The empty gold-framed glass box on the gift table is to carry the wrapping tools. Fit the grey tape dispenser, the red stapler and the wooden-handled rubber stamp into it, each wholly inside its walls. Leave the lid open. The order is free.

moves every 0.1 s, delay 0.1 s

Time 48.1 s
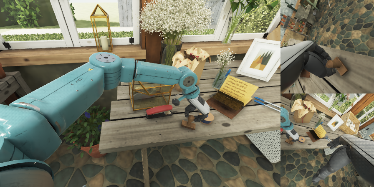C539 R574523280500600500560500580096t515488623i521606624m504606625e603501207 L557610344494597522409486538023t515475625i521436626m505438626e469545336

L500498500t505460482i499526489m500512494
L500491500t505461483
L500481501500498500500
L500471500500496501500t504463484i501528488m501512495e498480500
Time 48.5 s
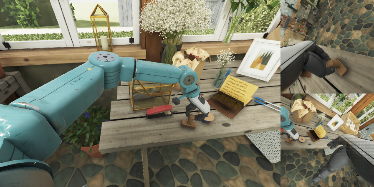C539 R574523280500600500560500580096t515488623i521606624m504606625e603501207 L557607344494598521408486538019t516472624i518436626m504439625e469545336

L500463500500493501500e498476500
L499456500500488501500e497471499
L498451501501484501500t503464484i500527488e496468497
L498447501501483501500t503465485i500526489m501511495e498467495
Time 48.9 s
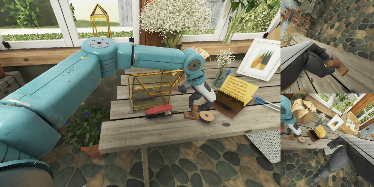C539 R574522280500600500560500580096t515488623i521606624m504606625e603501207 L556591344490597521404485524019t516472624i520436626m504439625e468535336

L498446501500482501500t502469488i499523491m501510496e500468493
L498448501500482502500t503474490i496520492m500506497e501467490
Re500499499 L498448502500482501500t505474491m500507497e504468488
L496449503500482501500e504471488
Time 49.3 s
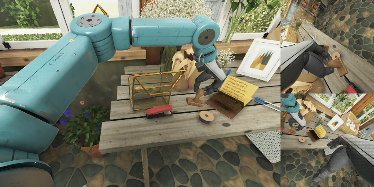C539 R574523280500600500560500580096t515488623i521606624m504606625e603501207 L555568345483597518401483499018t513471624i524436626m504439625e468521333

L494452504500481501500i497521492e505474488
L492456507500481501500e504476488
L489460509500482501500e501478488
L486465512500482501500
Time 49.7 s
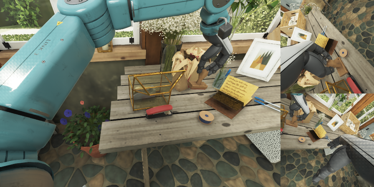C539 R574523280500600500560500580096t515488623i521606624m504606625e603501207 L552548347478597512406482472018t514471624i524436626m503440625e469510328

L483471515501482501500
L480476518501482501500
L476481520500482501500t506474490
L473487523500482501500
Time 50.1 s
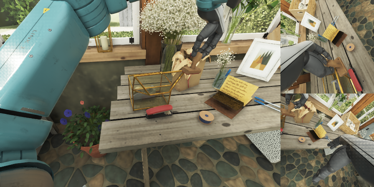C539 R574523280500600500560500580096t515488623i521606624m504606625e603501207 L544536353475597506417482448018t514471624i524436626m503440625e467503324

L469492526500482501500t506473490i496522491
L466499529500481501500e482497502
L464505530500481500500
L465509527500482500500
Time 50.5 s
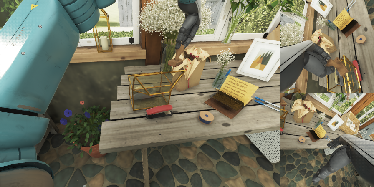C539 R574523280500600500560500580096t515488623i521606624m504606625e603501207 L530534364473596498434481427018t517471624i520435626m503441624e462501325

L466512524500482501500t501474490m501504498
L468515521500482501500
L470517518499482501500
L471519515499482500500e485505505
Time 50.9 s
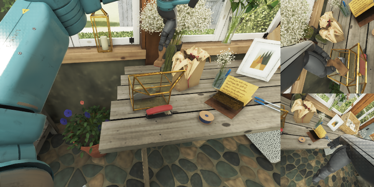C539 R574523280500600500560500580096t515488623i521606624m504606625e603501207 L516540374474596491456480412018t518471624i520435626m503441624e453504328

L472520514499482500500e485505504
L474521511499482500500t499474491e486506504
L475523509499482500500e488506504
L476524508499482500500
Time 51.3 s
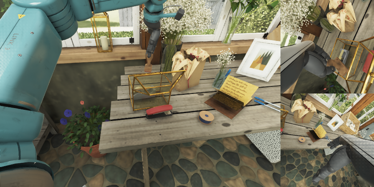C539 R574523280500600500560500580096t515488623i521606624m504606625e603501207 L505549379478596483481479404018t517471624i520435626m503441624e447506330

L477524507499482500500
L479523505499483500500
L482521503499485500500
L484519502499488500500
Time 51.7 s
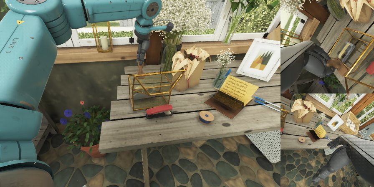C539 R574523280500600500560500580096t515488623i521606624m504606625e603501207 L495558381484596477506477403018t516471624i520435626m503441624e442510332

L487517501499490500500
L489514501499491500500
L493510501499493500500t499474490
L496506500
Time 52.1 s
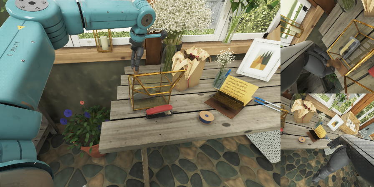C539 R574523280500600500560500580096t515488623i521606624m504606625e603501207 L490565382488596473520476405018t516471624i520435626m503441624e438513333

L499502500
hold
hold
hold
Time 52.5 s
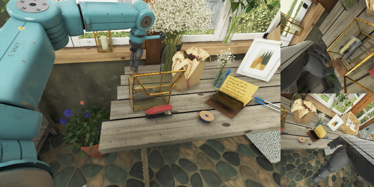C539 R574523280500600500560500580096t515488623i521606624m504606625e603501207 L490566382488595473522476406018t514471624i520435626m503440625e438513333

hold
L500500500
L500500501
Lt503475491
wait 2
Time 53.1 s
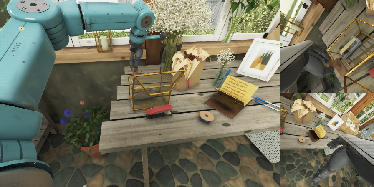C539 R574523280500600500560500580096t515488623i521606624m504606625e603501207 L490566382488595473522476406018t513471624i520435626m503440625e438514333

L500502506500501501500
L500506513500502502500
L500516514
L500526510500501501500
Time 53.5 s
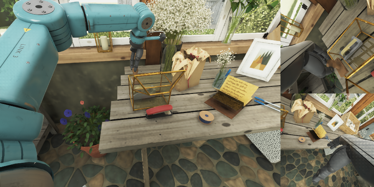C539 R574523280500600500560500580096t515488623i521606624m504606625e603501207 L490568385486595473521476405018t513471624i520435626m503440625e440514334

L499534505500501501500
L500540502
L500542499
L500542498
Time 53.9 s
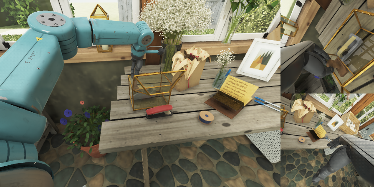C539 R574523280500600500560500580096t515488623i521606624m504606625e603501207 L489583387484595472520476405018t513471624i520435626m503440625e441521336

L500538497
L501534496
L501529497t504475491m501505498
L500524498
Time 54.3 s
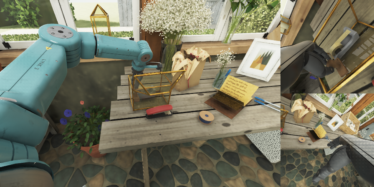C539 R574523280500600500560500580096t515488623i521606624m504606625e603501207 L490599386484595472520476405018t513471624i520435626m503440625e441528338

L500518499
L500512500i500524491
L500506500
L500502500
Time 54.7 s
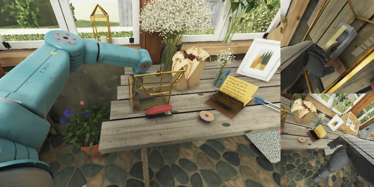C539 R574523280500600500560500580096t515488623i521606624m504606625e603501207 L490606386485595473520476405018t514471624i521435626m503440625e442532338

Lt503473490i499525490
hold
Lt503478493i497520493m501504499
Lt501492498i496507498m500501500
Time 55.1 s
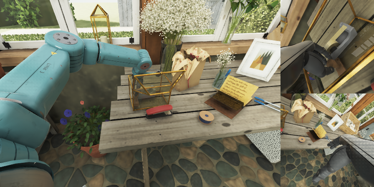C539 R574523280500600500560500580096t515488623i521606624m504606625e603501207 L490606386485595473520476405017t514471624i526437626m504441624e442532339

Lt501501500i497499500m500499500
Lt501501500i499498500m500498500
Lt501501500i499497500m500498500
Lt500501500i500497500m500497500
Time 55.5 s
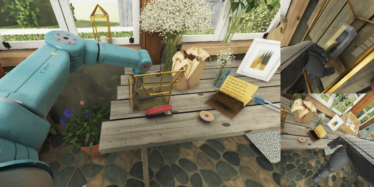C539 R574523280500600500560500580096t515488623i521606624m504606625e603501207 L490606386485595473520476405022t514474624i522434626m504439625e442532339

Lt500505500i500494500m500492500
Lt501508500i500493499m500489500
Lt501506500i499495499
Lt501503500
